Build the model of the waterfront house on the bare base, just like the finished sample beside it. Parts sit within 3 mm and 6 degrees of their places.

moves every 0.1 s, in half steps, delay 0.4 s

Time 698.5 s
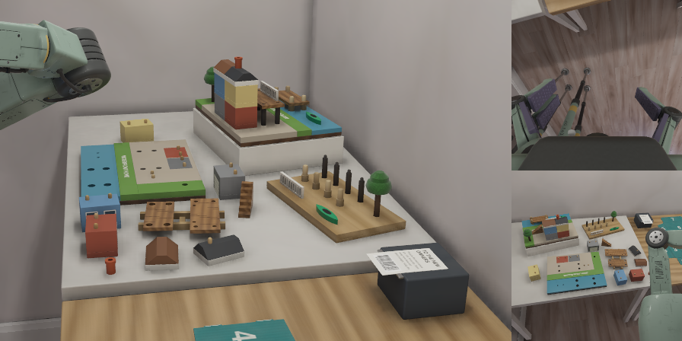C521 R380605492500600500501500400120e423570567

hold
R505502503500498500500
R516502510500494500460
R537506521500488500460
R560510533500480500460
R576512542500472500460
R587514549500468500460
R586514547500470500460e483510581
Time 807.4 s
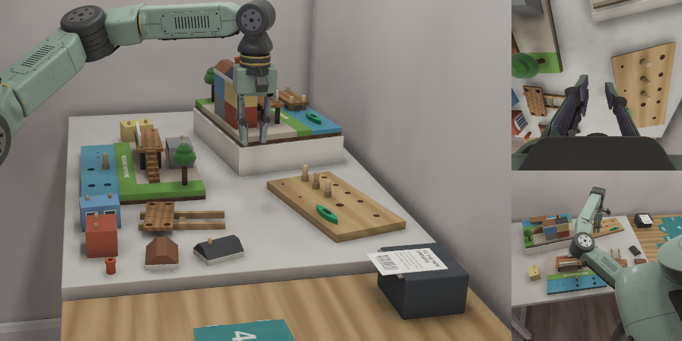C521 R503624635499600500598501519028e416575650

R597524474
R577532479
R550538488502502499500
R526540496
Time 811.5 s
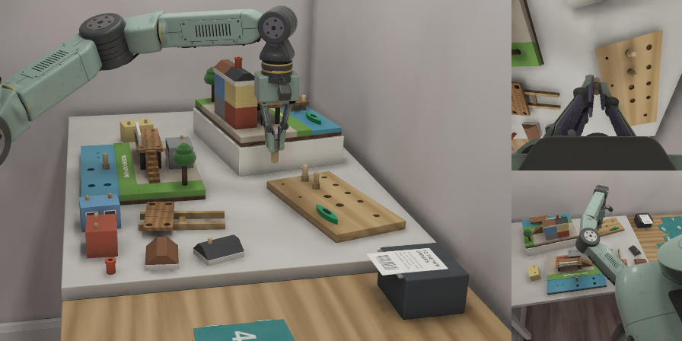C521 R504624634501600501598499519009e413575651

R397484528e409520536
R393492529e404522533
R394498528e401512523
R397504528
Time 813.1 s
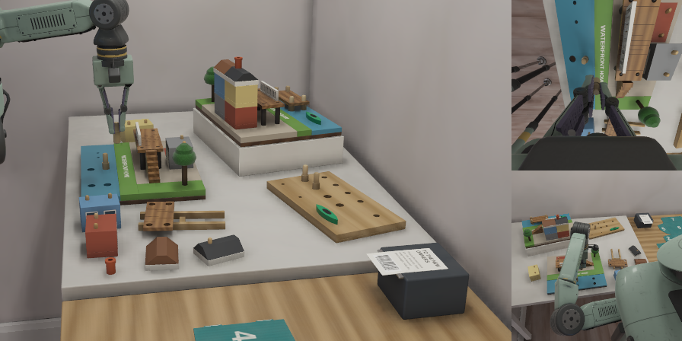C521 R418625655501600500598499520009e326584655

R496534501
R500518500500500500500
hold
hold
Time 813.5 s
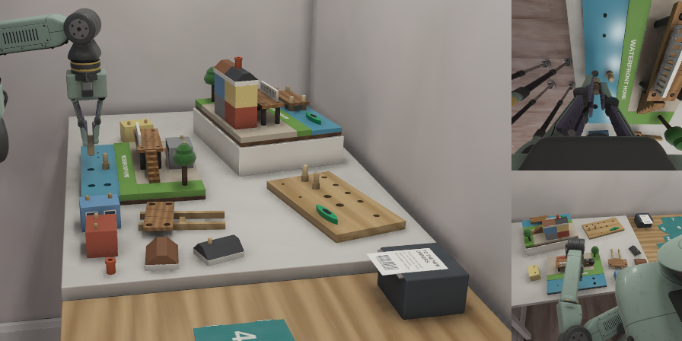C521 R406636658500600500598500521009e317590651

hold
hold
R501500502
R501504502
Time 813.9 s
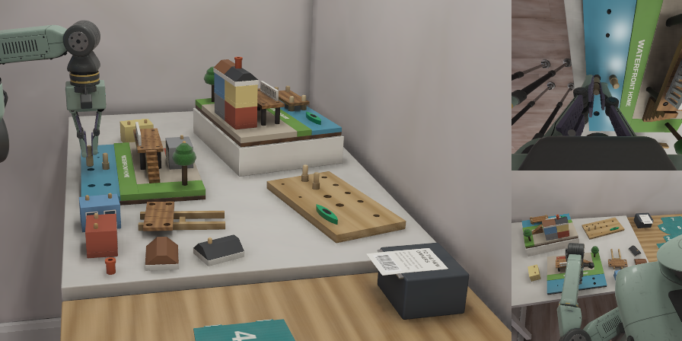C521 R406639658500600500598500521009e317591651

R501508502
R502512499
R502512499
R500512500
R500512500
R500512500
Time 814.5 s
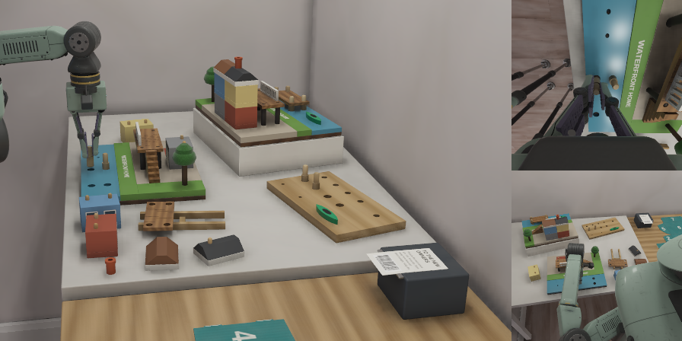C521 R406640658500600500598500521009e317592651

R500512500
R500510500
R500506500
hold
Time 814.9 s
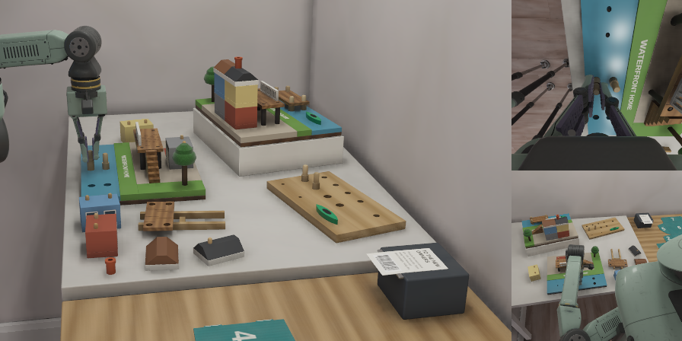C521 R406643658500600500598500521009e317593652

hold
R500500500
hold
hold
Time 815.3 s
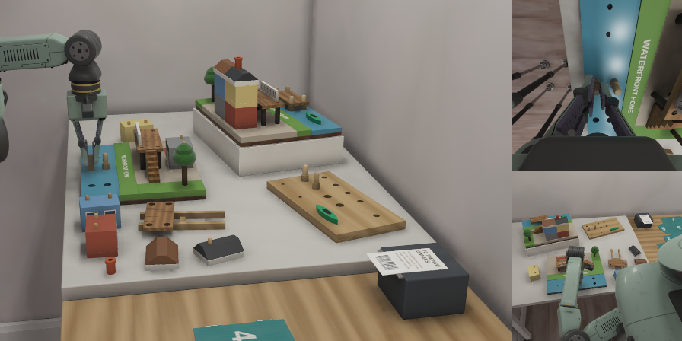C521 R406644658500600500598500521009e317594652

hold
R500500500500500500513
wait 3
R500498500
R500488500
R501476502
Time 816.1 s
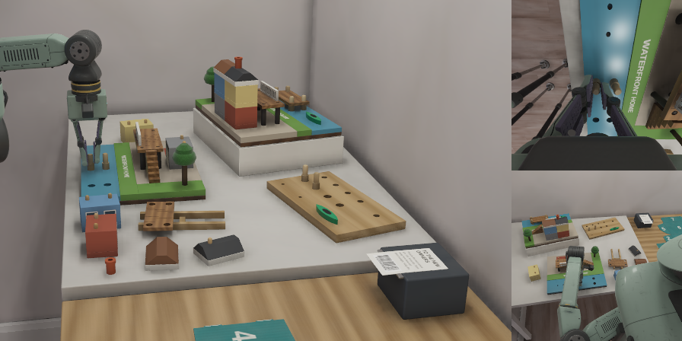C521 R406644658500600500598500521020e317594652

R507464499
R519458497500500500506
R546456492
R572456485
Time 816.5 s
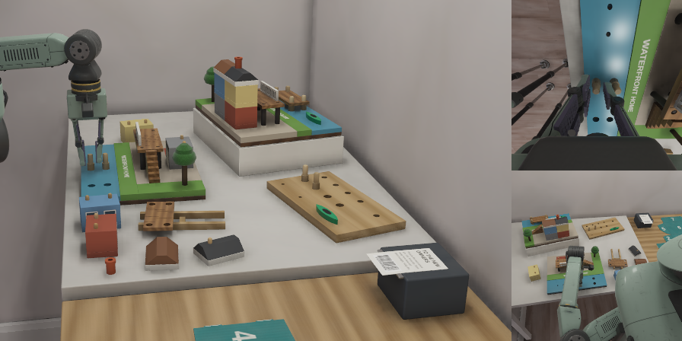C521 R406643658500600500598500521022e317593652

R591460482
R598462482
R605464481500502500500
R602466480
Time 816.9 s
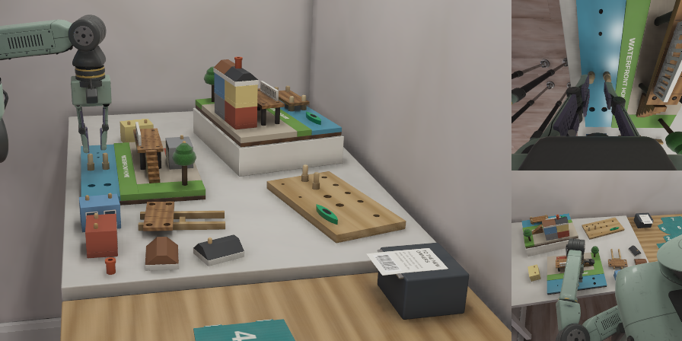C521 R413634657500600500598500521028e326586656

R606464479
R604466479
R604474479
R605480481500502497500
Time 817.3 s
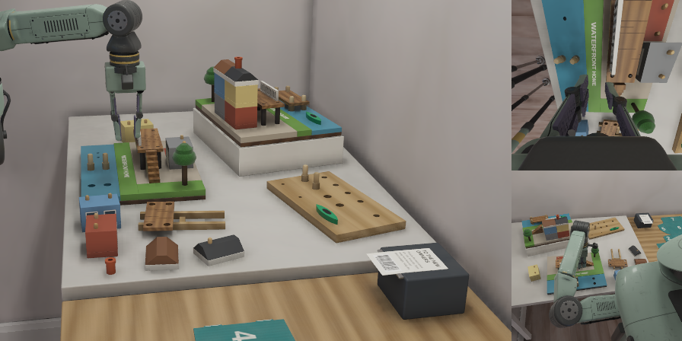C521 R434626654499600500598501520028e349578662

R608486481e603484488
R608492481
R609500480
R608508481
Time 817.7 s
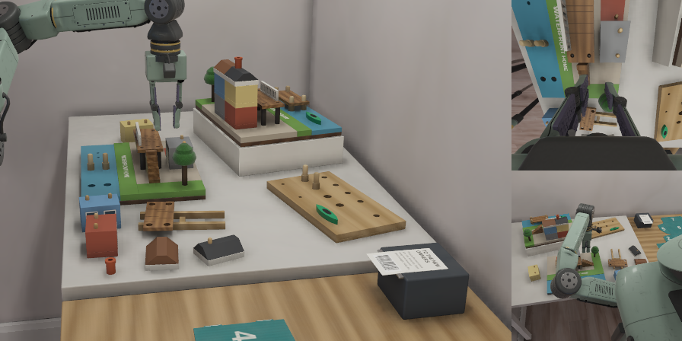C521 R456619649499600500598501520028e372574663

R611514481
R606520482
R606526482502502499500
R605530483
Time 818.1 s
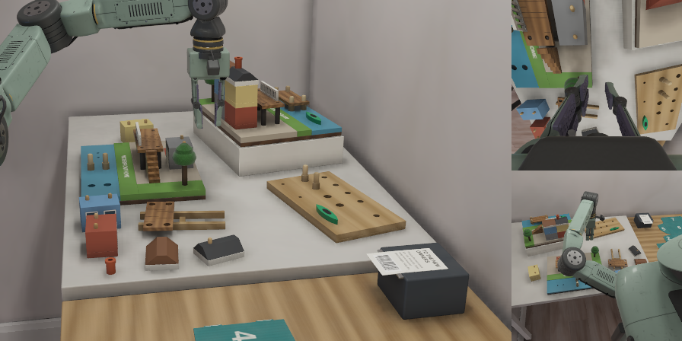C521 R479618645499600500598501519028e395573659

R606532482
R603534482
R603536482
R596538486
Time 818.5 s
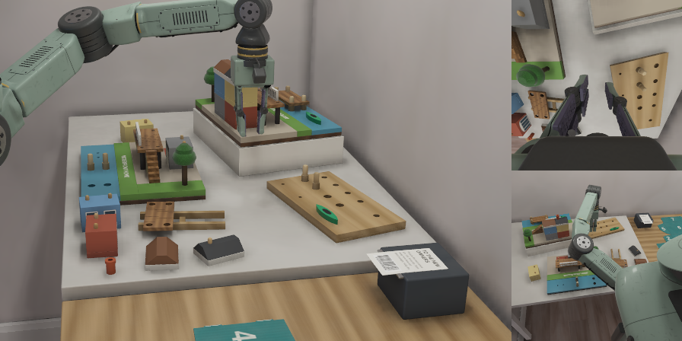C521 R502622641499600499598501519028e417577649

R573542490
R549542495
R524538500
R507530502
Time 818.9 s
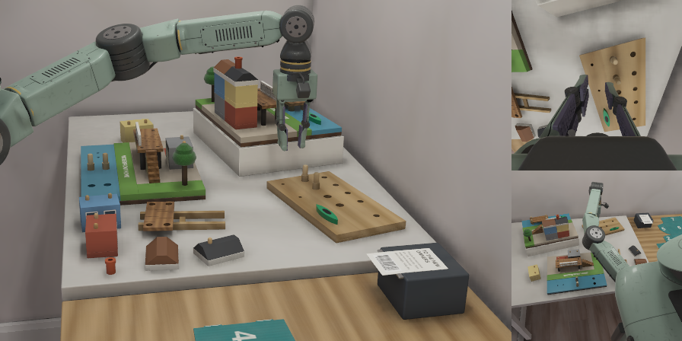C521 R524628637499600499598501519028e438584633

R500518503
hold
hold
hold
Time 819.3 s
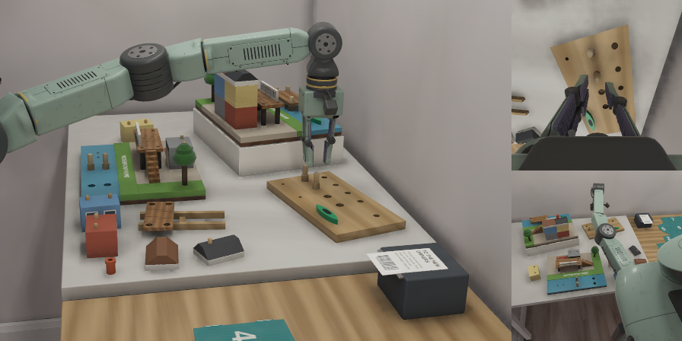C521 R533636636499600500598501519028e444589626

hold
R498506501500502500500
R500514503
R500526503
R501534502
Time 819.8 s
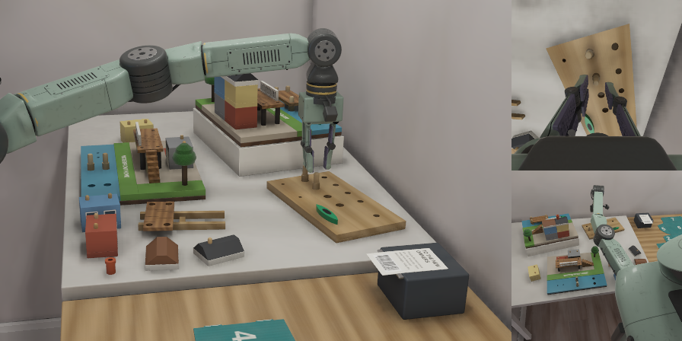C521 R533638636500600500598500519028e444589627

R500530500
R498522501
R498510501
hold
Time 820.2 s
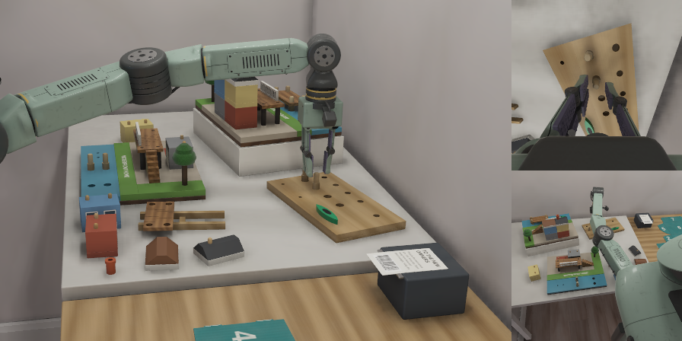C521 R533642637500600500598500518028e443591628

hold
R500500500500502500479
hold
hold
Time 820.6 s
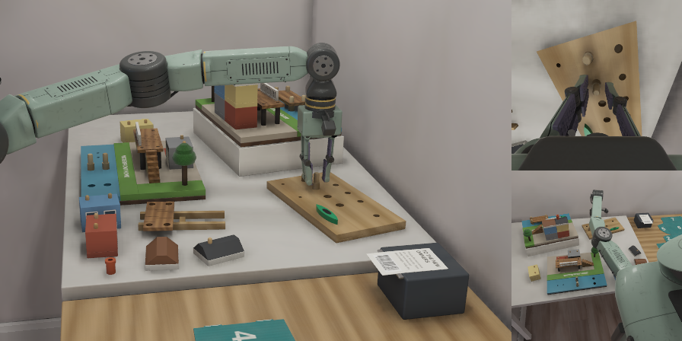C521 R533645637500600500598500518028e443593629

hold
hold
hold
R500498500
R500488500500500500497
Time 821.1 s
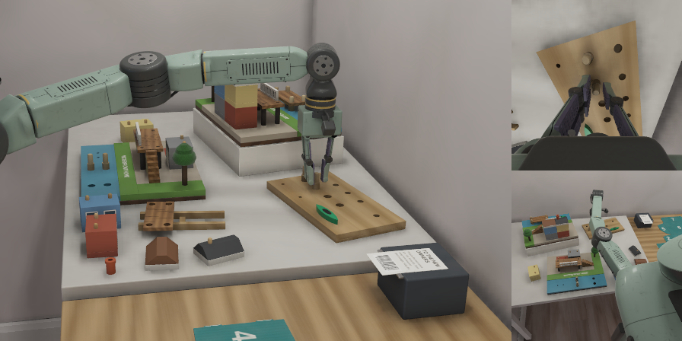C521 R533645637500600500599500517012e443593629

R499474498
R489462499
R476454500
R449446502
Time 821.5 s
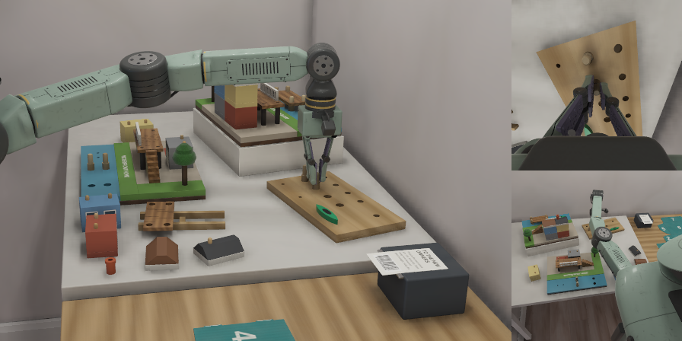C521 R533645637500600500599500517010e443592629

R425442502500498500500
R409442502
R403442502
R402446500
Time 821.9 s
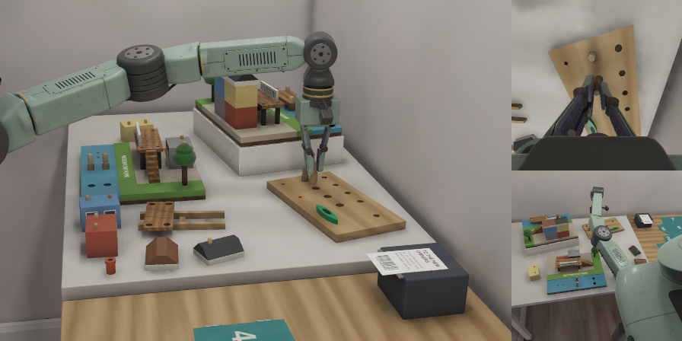C521 R529637637500600500599500517010e438586634

R401448501497498503500
R401450501
R398456501
R395464501e404468530
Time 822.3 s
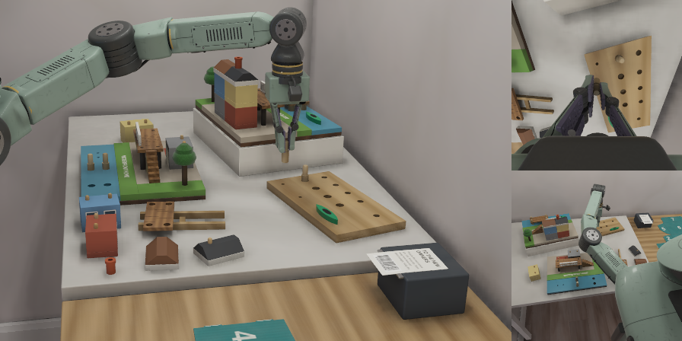C521 R510624637501600501598499518010e419577648

R391472502
R392482501498498501500
R387492500
R387502500
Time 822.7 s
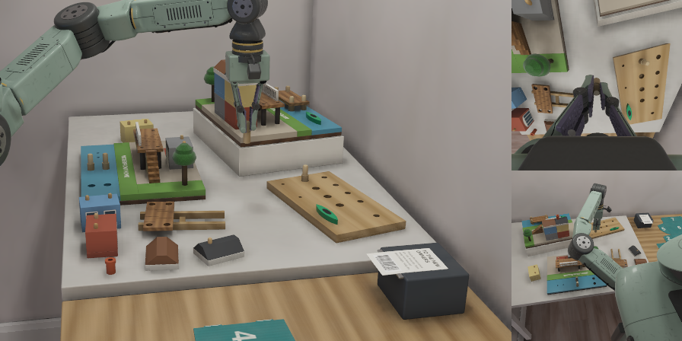C521 R489615636501600500598499519010e399570656

R388512502e401526523
R391522502
R391528502500498503500
R395530501
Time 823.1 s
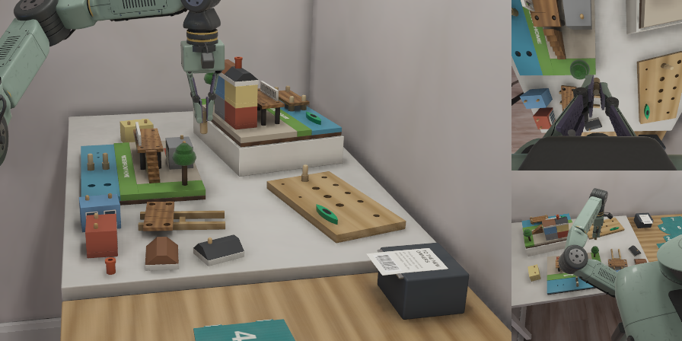C521 R466611636501600501598499519009e377568660

R398536501
R401550501
R411562501
R436574500498498501500
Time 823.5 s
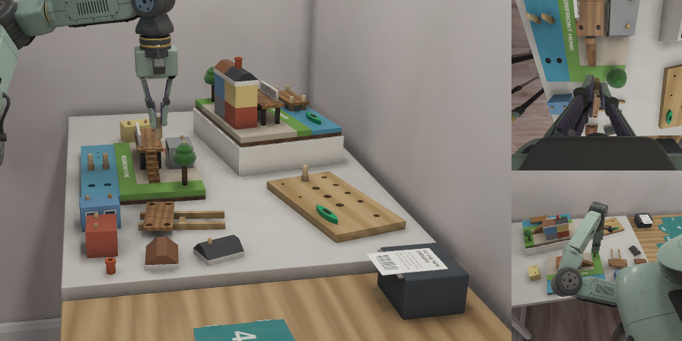C521 R442616636501600501598499520009e355575662

R463578500
R483562502498500501500
R494538500
R500518500
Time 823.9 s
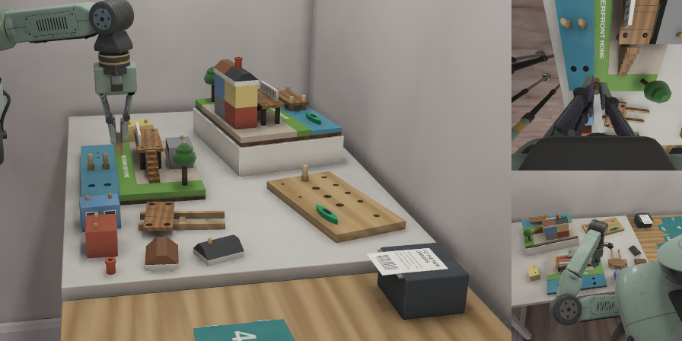C521 R423627636501600501598499520009e336585661

hold
hold
hold
hold
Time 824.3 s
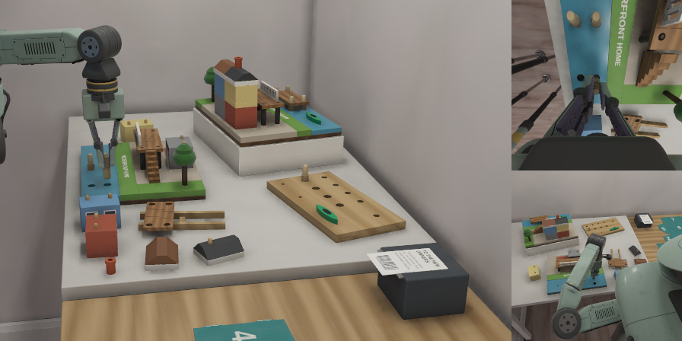C521 R420639636500600500598500521009e334591661

R500500500
R500502500503500500500
R500504500506500500500
R500506500507500499500
R500506500
R500510500
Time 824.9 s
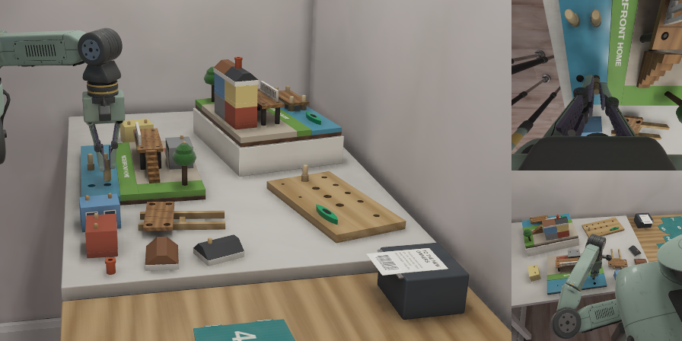C521 R420639636500600500598500521009e334591661

R500512500
R499512498
R499512498
R500512500
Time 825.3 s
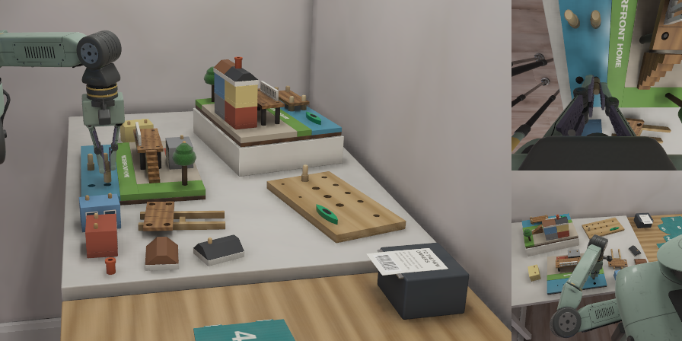C521 R420640636500600504598499521009e334590661

R501512502e499496498
R500510500e499496498
R500506500
hold
